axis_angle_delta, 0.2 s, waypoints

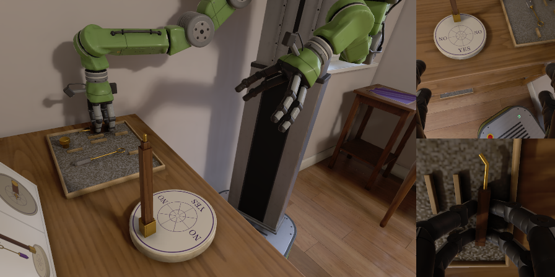R 441 -382 26, 0 0 -100, -35 -94 -1, 8, tips 19 -14 146, 18 10 146, -18 5 146, -18 -18 146. L 361 89 220, 56 -40 -72, -54 -84 5, 126, tips 18 74 147, 18 -74 147, -18 -74 147, -18 74 147. Camera 882 277 430, -74 -45 -49, -56 82 10

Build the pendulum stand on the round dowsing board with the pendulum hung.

right position: -1.3 0.8 0.0; rotation: -0.45 0.62 0.64 0.5; gripper: 0.0; thumb: 0.0 0.6 -0.2; index: 0.0 -0.8 -0.3; middle: 0.0 -0.7 -0.3; ring: 0.0 0.7 -0.2
left position: 0.0 0.1 -0.1
